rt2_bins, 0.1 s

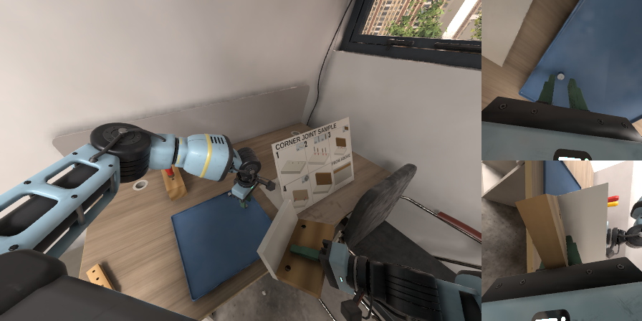R 385 -88 112, 29 81 -51, 18 48 86, 18. L 556 87 46, 0 0 -100, -93 37 0, 26. Base. Camera 192 20 580, 73 18 -66, 23 -97 0

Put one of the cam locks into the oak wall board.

0 128 128 128 128 128 128 255 128 128 128 128 128 128 195 128 128 128
